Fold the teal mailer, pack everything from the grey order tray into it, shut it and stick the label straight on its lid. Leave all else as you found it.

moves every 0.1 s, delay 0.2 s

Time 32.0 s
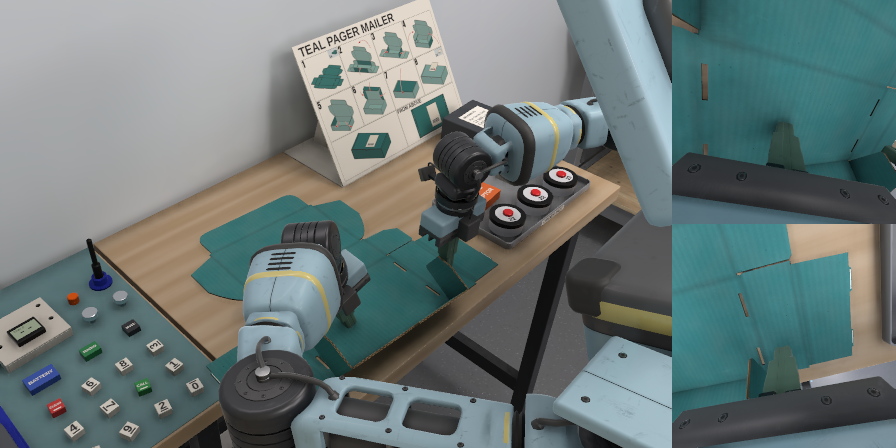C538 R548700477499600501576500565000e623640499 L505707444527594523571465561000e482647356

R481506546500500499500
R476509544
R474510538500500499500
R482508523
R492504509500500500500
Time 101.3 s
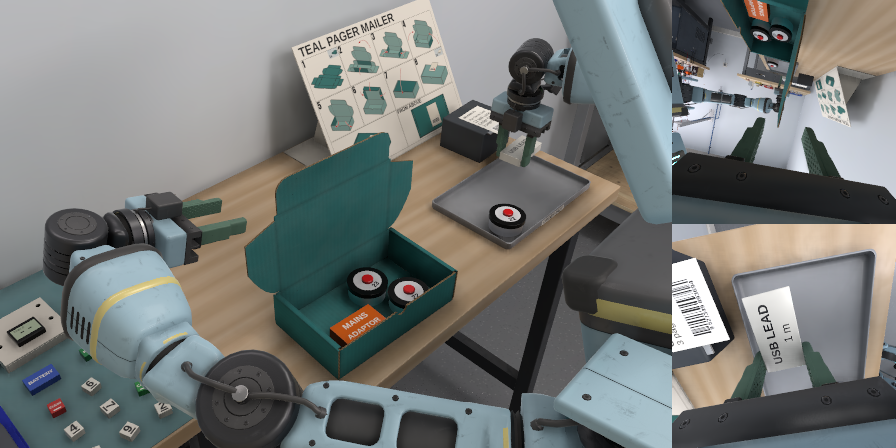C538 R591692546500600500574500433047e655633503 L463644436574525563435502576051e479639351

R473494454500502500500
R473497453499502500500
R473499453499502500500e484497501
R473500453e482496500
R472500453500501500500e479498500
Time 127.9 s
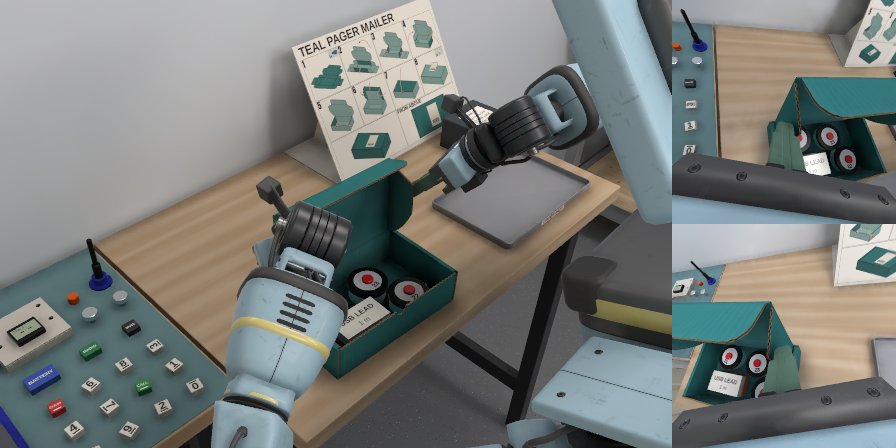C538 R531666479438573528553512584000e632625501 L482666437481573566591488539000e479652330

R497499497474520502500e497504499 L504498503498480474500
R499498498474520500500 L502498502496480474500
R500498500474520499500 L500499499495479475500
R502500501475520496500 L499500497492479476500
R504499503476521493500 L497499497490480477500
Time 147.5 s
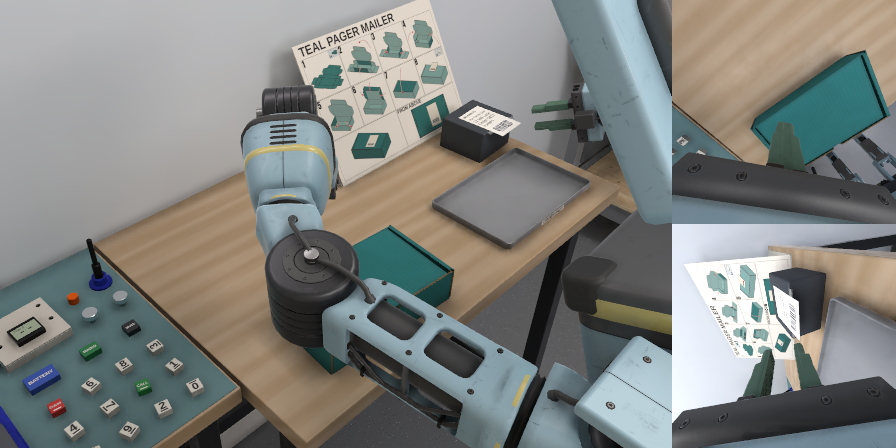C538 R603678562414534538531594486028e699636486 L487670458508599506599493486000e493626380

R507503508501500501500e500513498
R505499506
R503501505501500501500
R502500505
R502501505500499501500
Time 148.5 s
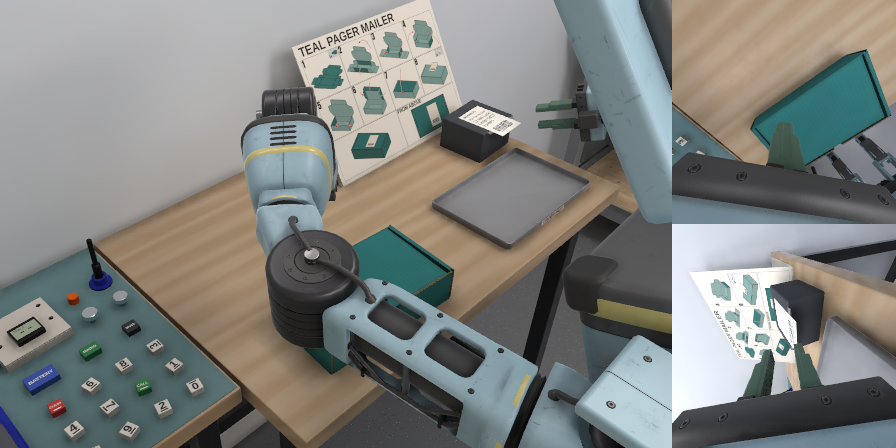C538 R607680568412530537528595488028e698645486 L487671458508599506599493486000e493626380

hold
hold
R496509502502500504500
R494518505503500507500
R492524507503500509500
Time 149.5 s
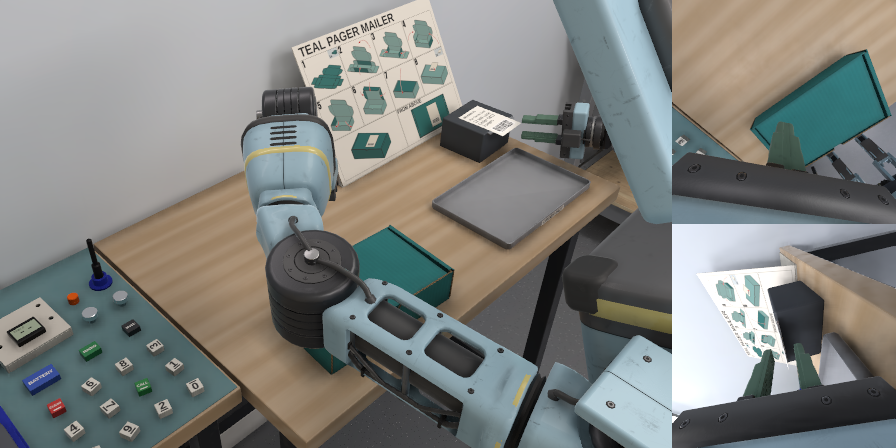C538 R600689573408513538512599495028e683676482 L487671458508599506599493486000e493626380

R490500504
hold
R499500500
R500501499500500500472
hold
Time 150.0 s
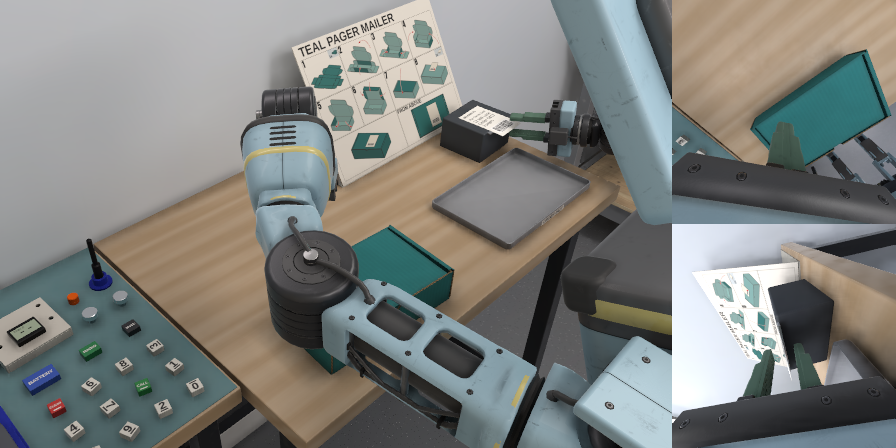C538 R595689575408513538512599495028e676679483 L487671458508599506599493486000e493626380

hold
hold
hold
hold
R500502500499500498500
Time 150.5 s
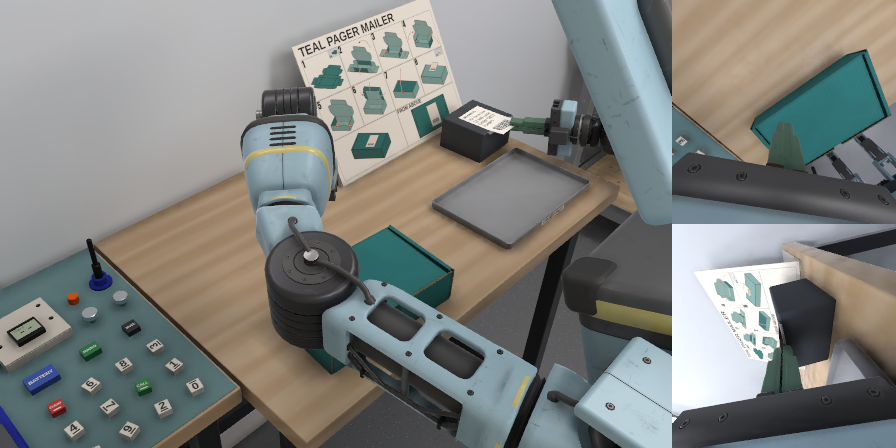C538 R595689575408512538511599495000e676679483 L487671458508599506599493486000e493627380

R500499501497500495500
R500494501494500492500
R500491501493500491500
R500488501493500491500
R500482501
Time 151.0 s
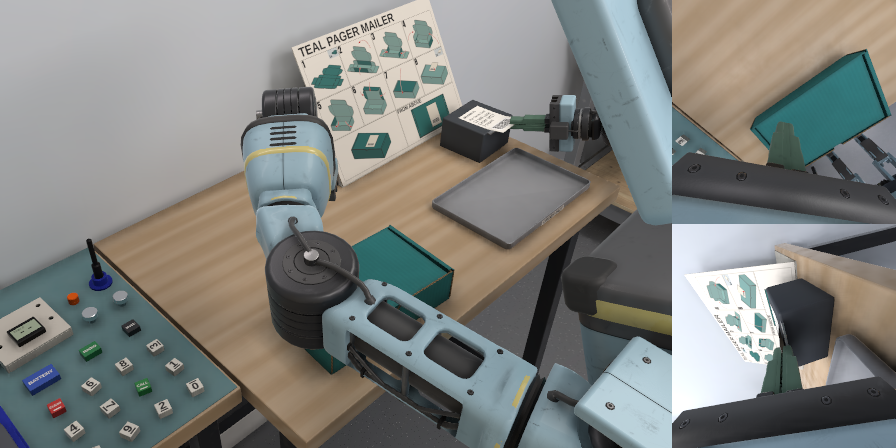C538 R595687575409521537518598489000e678675485 L487671458508599506599493486000e493627380

R500474499498500498500
R496466491498501498500
R491461482497502496500
R483469471496502496500
R477481463496502496500
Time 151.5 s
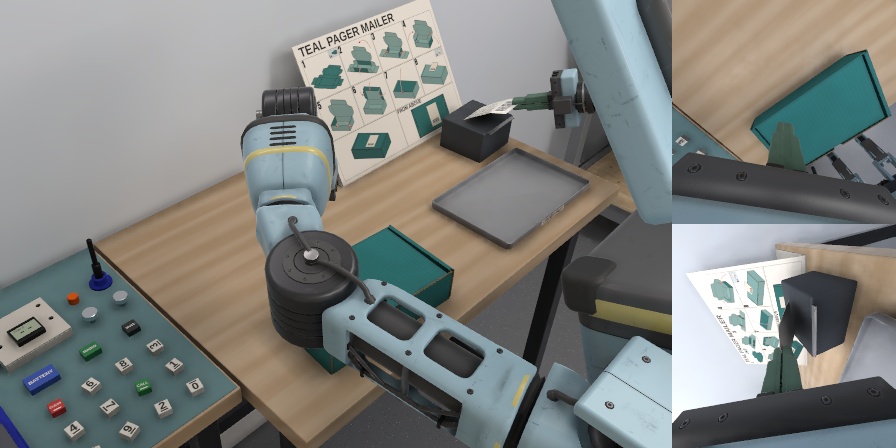C538 R594674573412531536526595482000e684663489 L487671458508599506599493486000e493627380

R474493460496502496500
R473497459496503497500
R472500458495502497500
R473500459495502496500
R472501459495502496500
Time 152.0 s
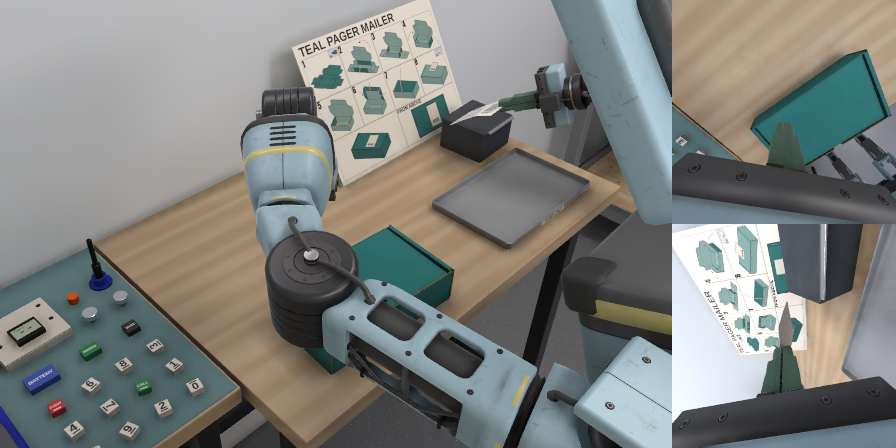C538 R580667552416540537532591474000e691649489 L487671458508599506599493486000e493627380

R472501459495503496500
R472500459496503496500
R473500459496502496500
R473500459496502497500
R472501458495502497500
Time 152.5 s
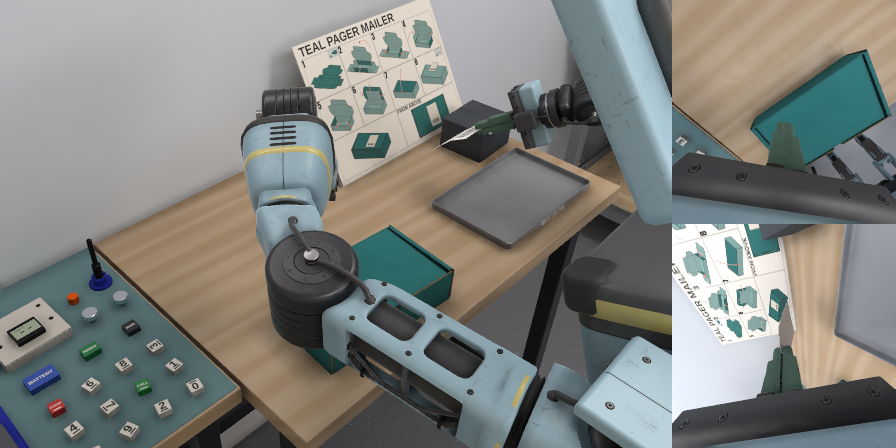C538 R565667529421549537537586465000e684655492 L487671458508599506599493486000e493626380

R472501459495502496500
R472500459496502496500
R472500459497502497500
R472500458498501498500
R472501458
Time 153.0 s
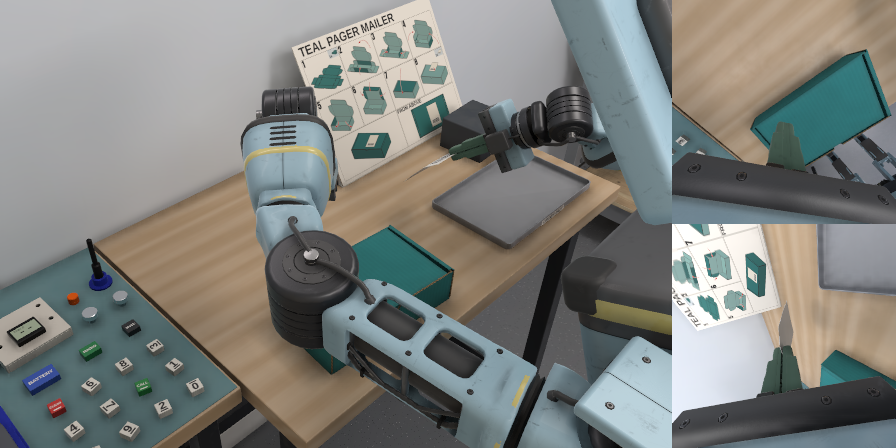C538 R550667507426557536541580457000e664665495 L487671458508599506599493486000e493626380

R472501458
R472501459
R472500459
R472501458
R472500458
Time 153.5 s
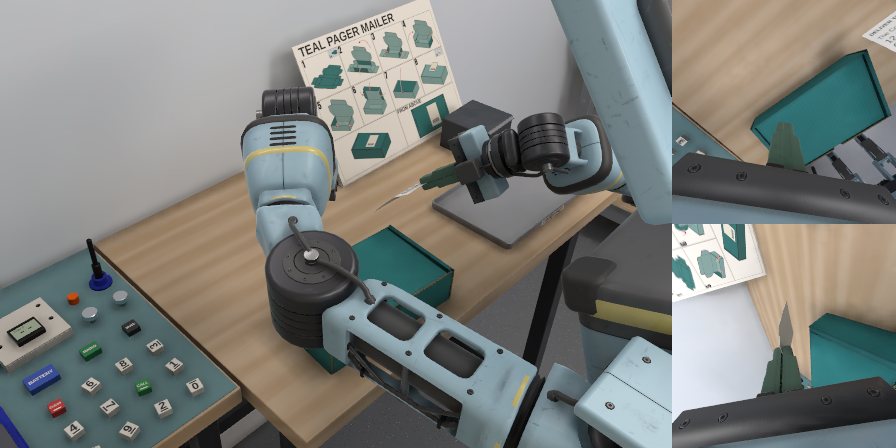C538 R535667484427559535542579455000e640672493 L487671458508599506599493486000e493626380

R473500458
R473500458e459487489
R472501459e461473495
R474500462e464469496
R485501476e478480496
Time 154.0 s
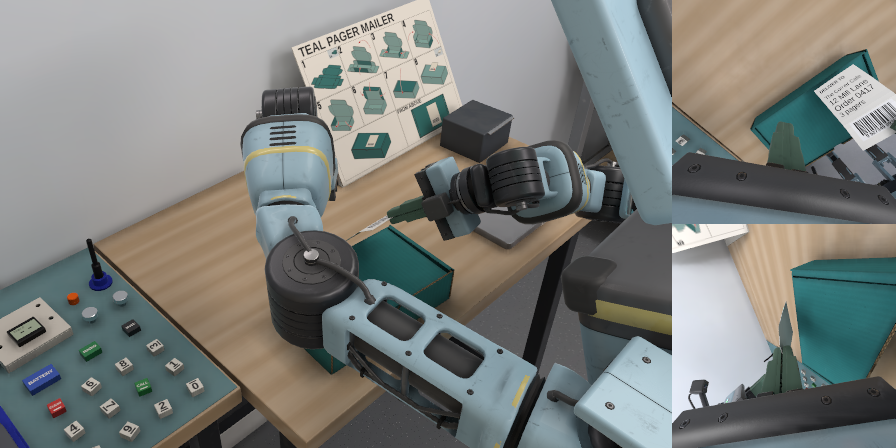C538 R518667459427559536542579455000e611668485 L487670458508599506599493486000e493626380

R495500492
hold
hold
hold
hold
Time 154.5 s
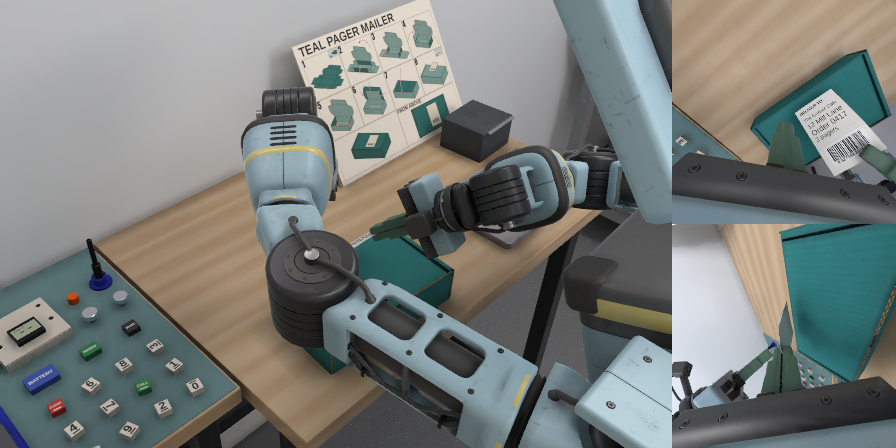C538 R514668453427559535542579455000e606663484 L487671458508599506599493486000e493626380

R502507497e501497502
R503515494e502495504 L501501500
R504518493500501500500e502500502 L507507502500499500500
R505517494e503505499 L513514503
R506518493e503503501 L517518504500499500500
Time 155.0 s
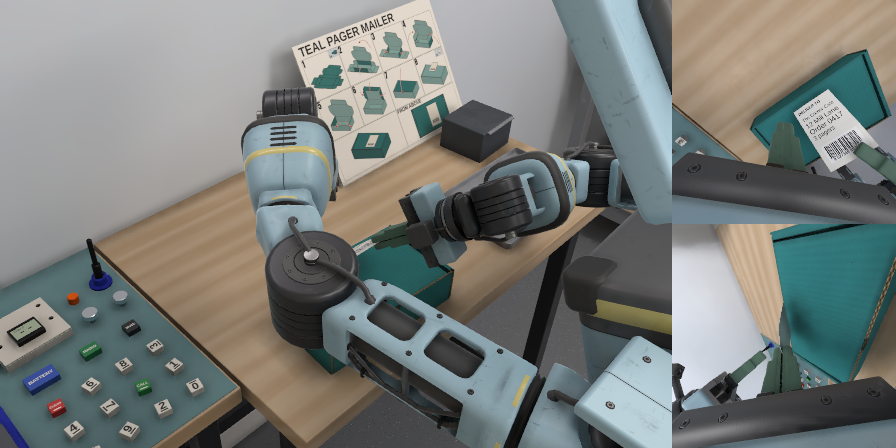C538 R515672452427559535542579455000e606662485 L488671458508599506599493486000e493627379

R506517493e503497503 L517517504500498500500
R506517493e503500501 L518517504500498500500
R505515493e503505499 L517515504
R504511495 L510511502500499500500
hold
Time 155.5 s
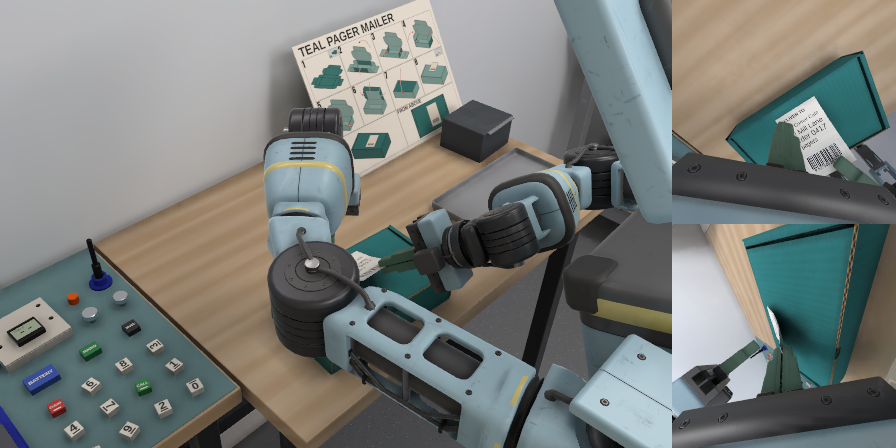C538 R518682447428559536542579455000e608664485 L498681461508599506599493489000e493632381

L500500500
hold
hold
L501502500
L503504501
L504504501
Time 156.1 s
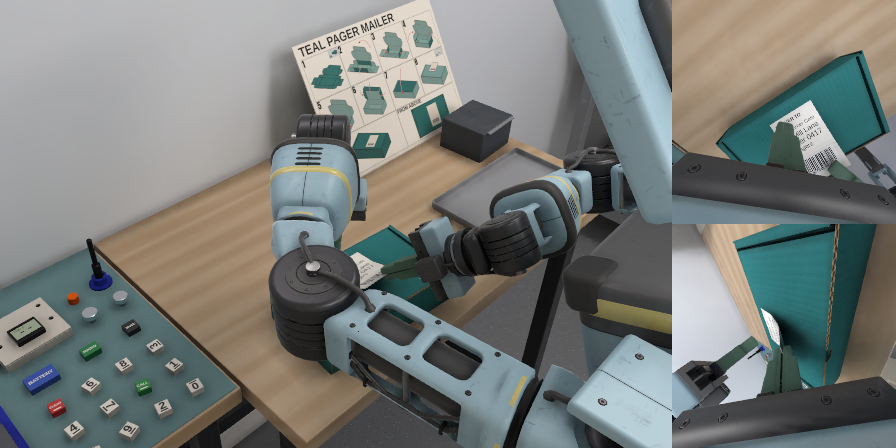C538 R519683447428559536542579455000e608664485 L498682461508599506599493490000e493632381

L504504501
L504504501
L504504501
L504504501
L504504501
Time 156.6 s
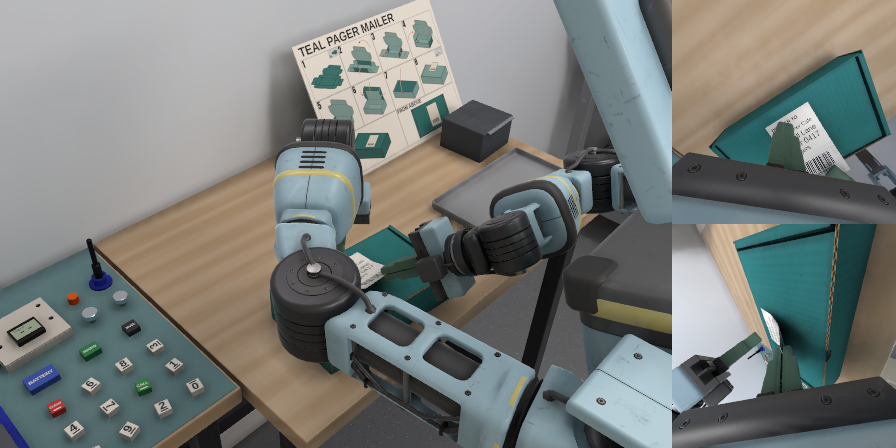C538 R519683447428559536542579455000e608664485 L501684461508599506599493490000e494634381

L504504501
L503504501
L503504501
L504504501
L504504501
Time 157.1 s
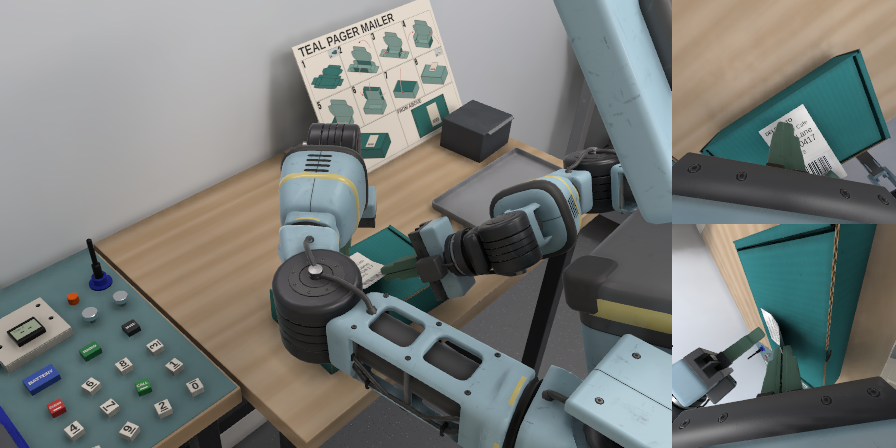C538 R519683447428559536542579455000e608664485 L502687462508599506599493490000e494635382

L504504501
L504504502
L503505501
L501505500
L500505500
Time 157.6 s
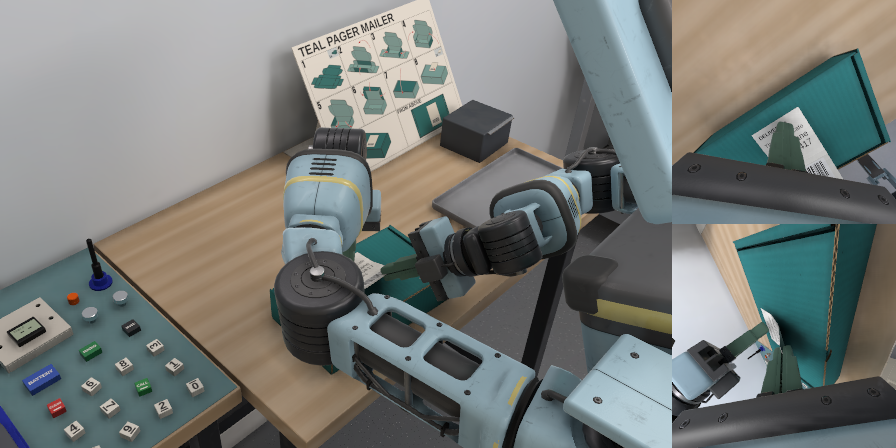C538 R519683447428559536542579455000e608664485 L504689462508599506599493490000e495636382

L500506500
L501506500
L500500500
hold
hold
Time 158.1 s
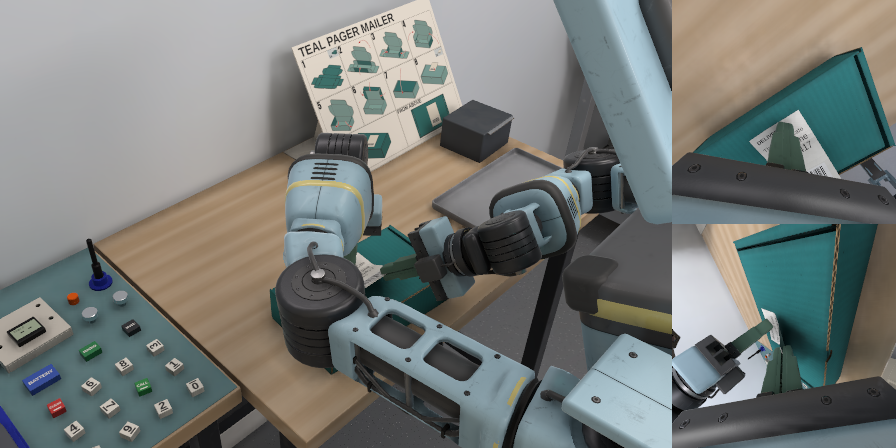C538 R519683447428559536542579455000e608664485 L505691462508599506599493490000e495637382

hold
hold
hold
R500500500 L500502501
R500500500500500500514 L500504501
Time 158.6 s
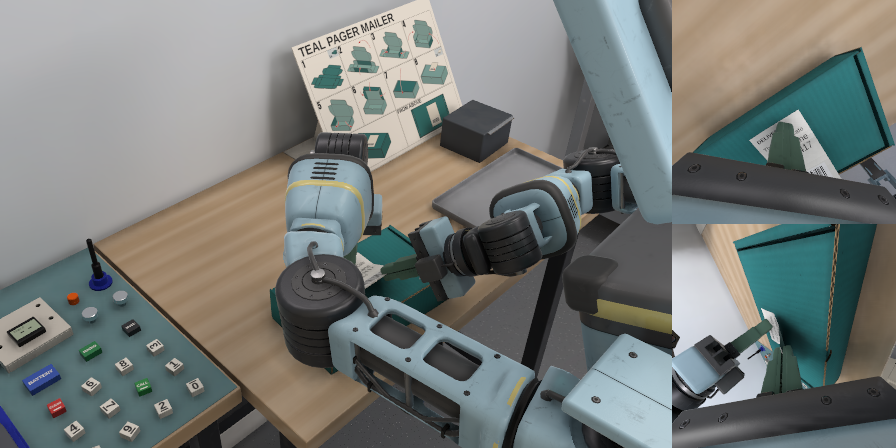C538 R519683447428559536542579455000e608664485 L505691462508599506599493490000e495637383

L500505501
hold
hold
R500500500
R506498497e500493503
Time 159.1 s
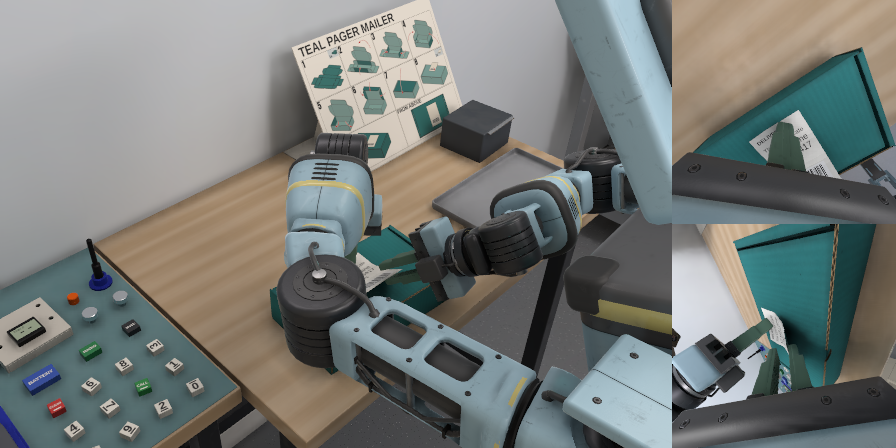C538 R519683447428559536542579455014e608664485 L505691463508599506599493490000e495637383

R512496494e499485506
R514495493e498481507
R516494493499500499507e498482507
R521487501498501497500e505483510
R528481510497502494509 L499503500
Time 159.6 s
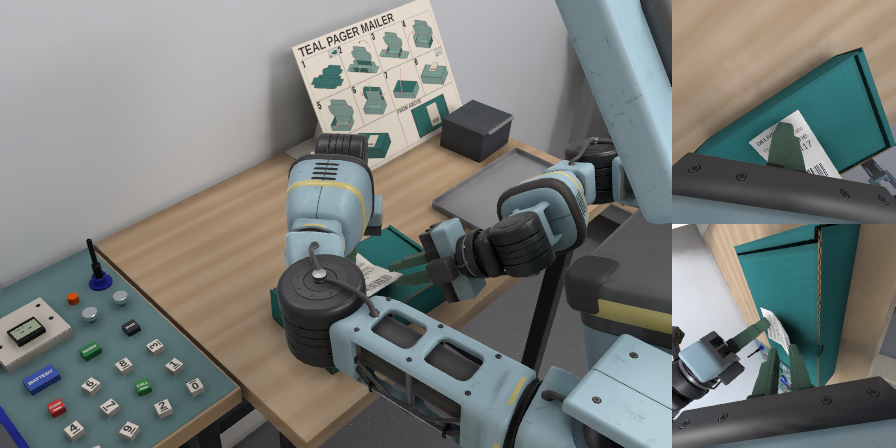C538 R524681444428559536542579455014e608657488 L505691463508600506599493490000e495637383

R529478517496503493500 L499499500
R528479522496503493507 L500496499
R526481527496503493500 L506496492
R526483529496503493507 L512498486
R525484530496503493500 L509505489
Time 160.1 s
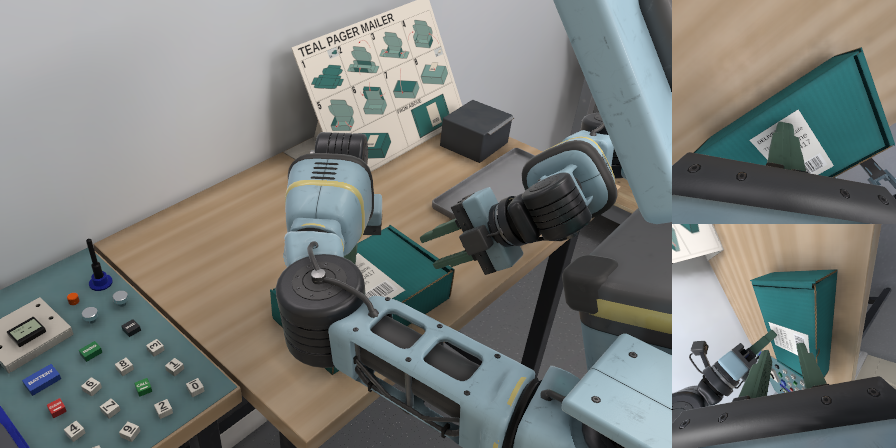C538 R539671451436568535548571449036e618649496 L505690462508599506599493490000e494637381

R524484531495503493508 L504508496
R523485531495502493500 L500502500
R522485529496502494500 L501496499
R514490517498502496500 L507495492
L512498485
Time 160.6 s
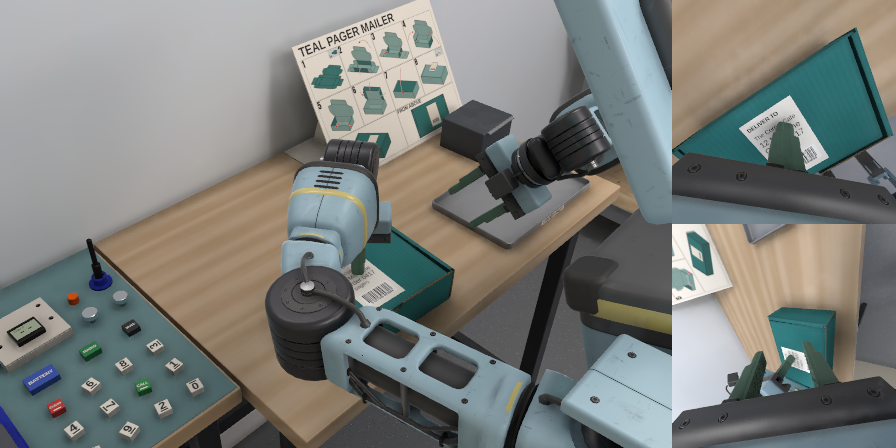C538 R552662468447579531554560441051e636642502 L508691458508599506599493490000e492638379

R499500500 L509506488
L502509496
L501502501
L501496500500500500500e499494499
L507495493
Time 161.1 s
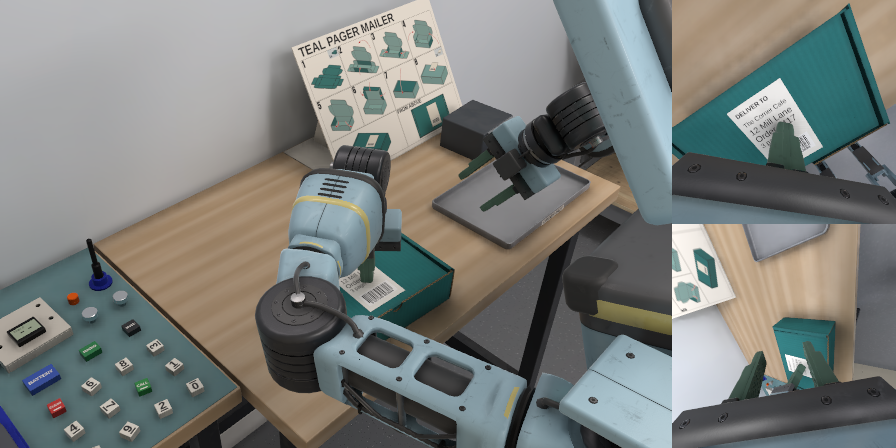C538 R554660470449580531554558439051e637641502 L512691454508599507599493490000e490639376

L512498485
L509505488
L503508496
L500502500
L501496499
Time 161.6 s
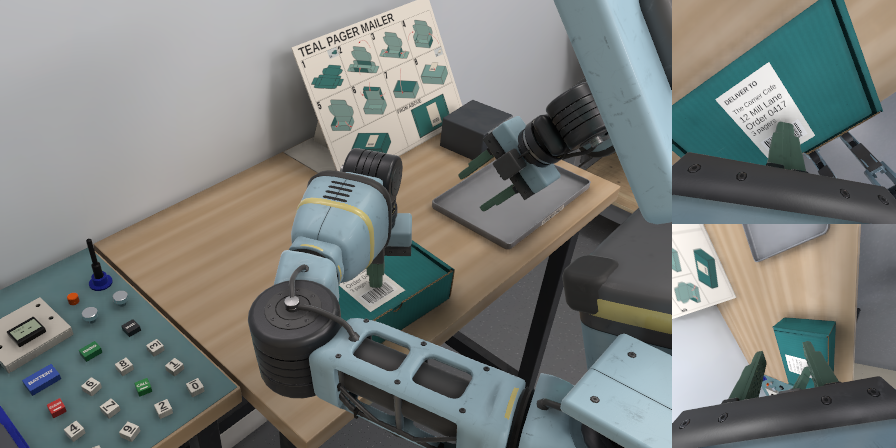C538 R554660471449580531554558439051e637641502 L515691450508599507599493490000e489638373

L506495493
L511498487
L509505489
L504509496
L500507500
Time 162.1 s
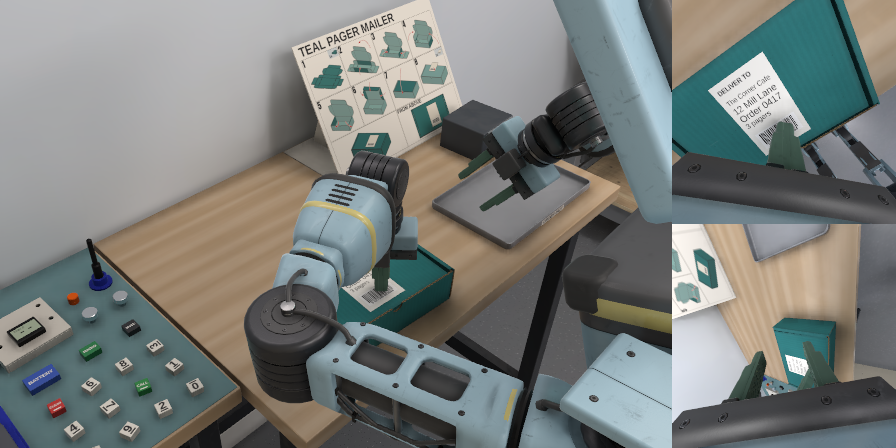C538 R554660471449580531554558439051e637641502 L519691446508599507599493490000e487639371

hold
hold
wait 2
R499501502
hold
hold
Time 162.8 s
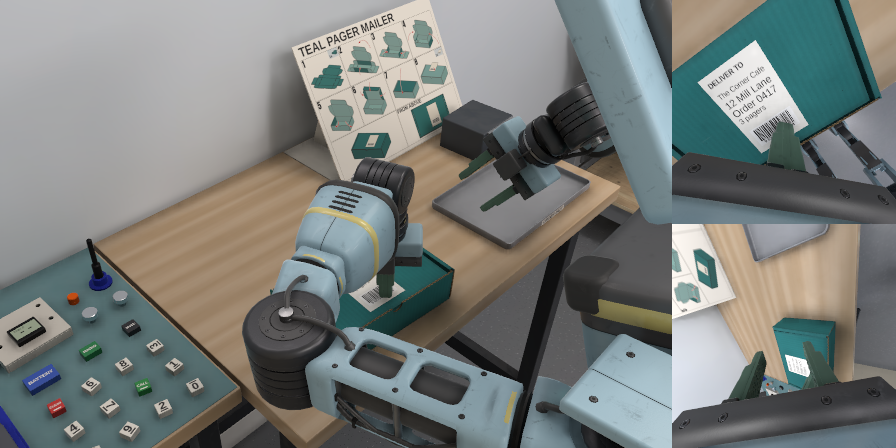C538 R554661471449580531554558439051e637641502 L519692445508600506599493490000e487639371

hold
L500497501
L499488501500500500515
L495475502e498484499
L489466502501500500530
L478469504
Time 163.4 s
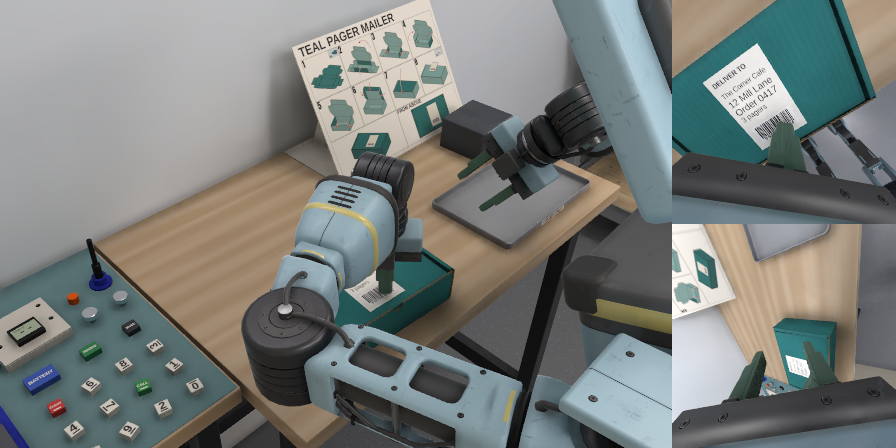C538 R554661471449580531554558439051e638641502 L519688446508600506599493490006e487639371

L468477506500500500518
L463481507
L462481507499500500516
L462481507
L466483506500500500500
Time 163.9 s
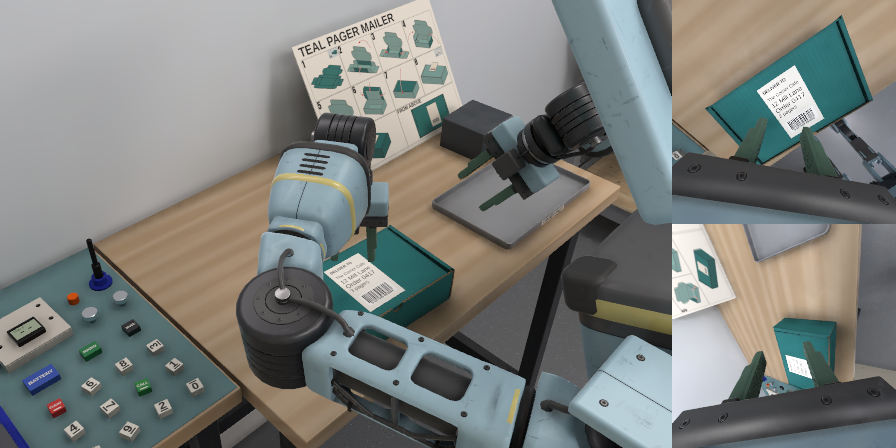C538 R554661471449580531554558439051e637641502 L504674449508599507599493490052e486631370

L479490503
L493496501
hold
hold
L500501500
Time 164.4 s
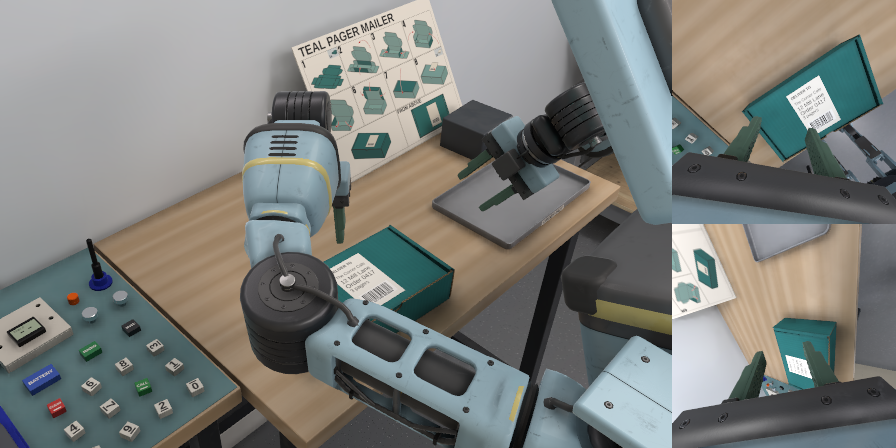C538 R554661471449580531554558439051e637641502 L492668451508599507599492490060e487627372

hold
hold
hold
hold
hold
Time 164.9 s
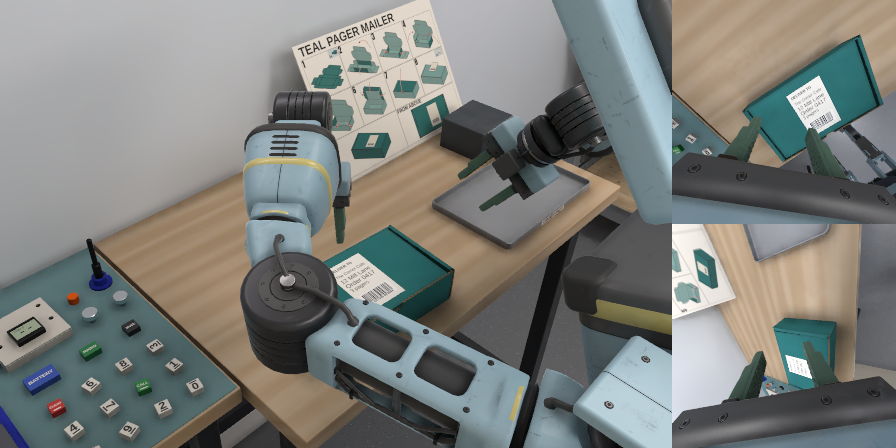C538 R554661471449580531554558439051e637641502 L492668451508599507599493490060e487627371

hold
hold
hold
hold
hold
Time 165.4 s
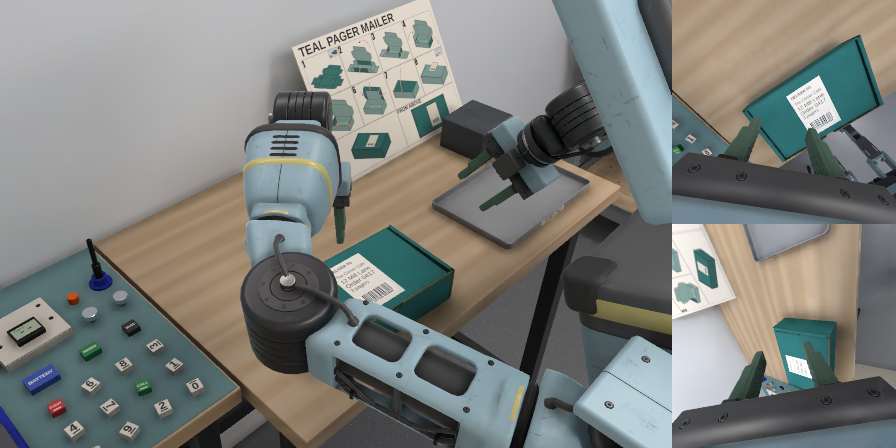C538 R554661471449580531554558439051e637641502 L492668451508599507599493490060e487627371

done
